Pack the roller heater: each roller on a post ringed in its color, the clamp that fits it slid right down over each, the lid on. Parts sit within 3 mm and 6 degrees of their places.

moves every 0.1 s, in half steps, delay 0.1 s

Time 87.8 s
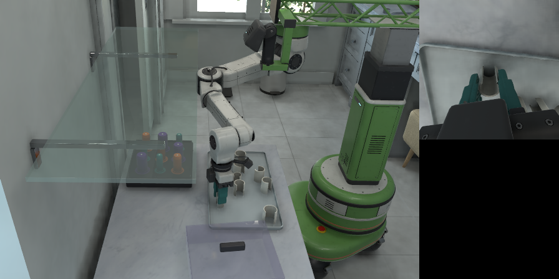C532 R515725518500600500467500594029e503655603

R484432512
R470420524
R449420538
R436434550e474458552
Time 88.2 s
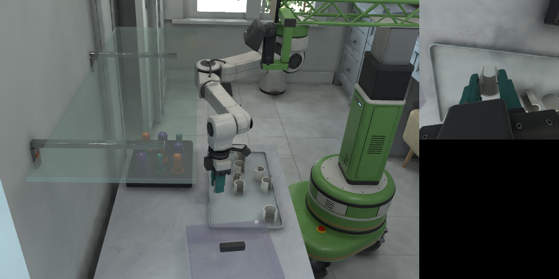C532 R510711521499600500467500594029e499647609

R423450560
R418464563
R414474565
R414478565e480490563
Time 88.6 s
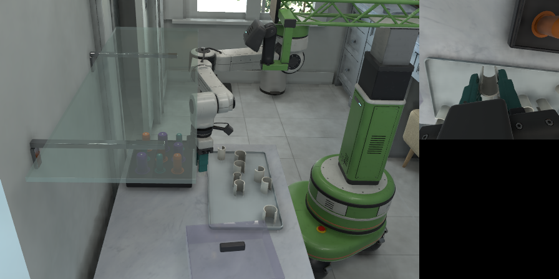C532 R494701534500600500467500594029e494642622

R412482566e484484562
R412482566
R414482568
R414478565
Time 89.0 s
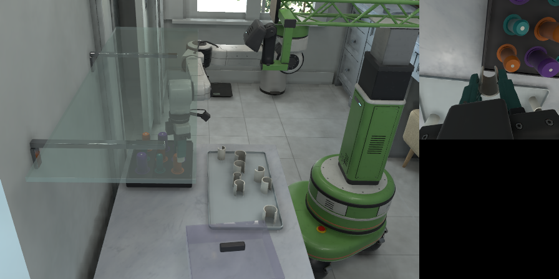C532 R475697548500600500467500594029e491640634

R414480565
R414482565e496488537
R418484563e497488533
R423488560e497496524
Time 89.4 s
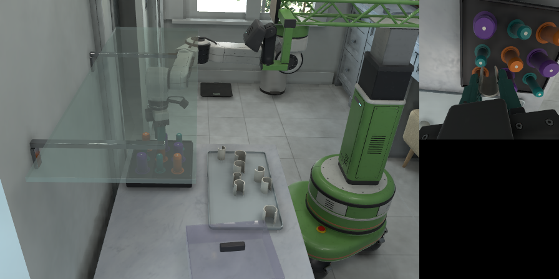C532 R456693562500600500467500594029e490638642

R437504548e499502518
R453516536e499508513
R474520520
R490518508
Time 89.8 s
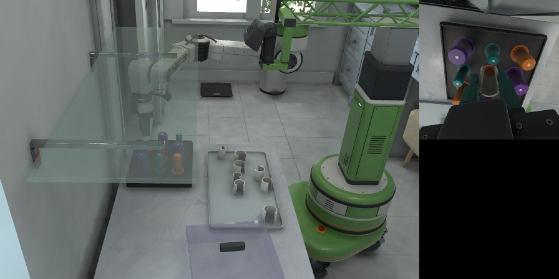C532 R445695571500600500467500594029e489640645

R499510501
hold
hold
hold
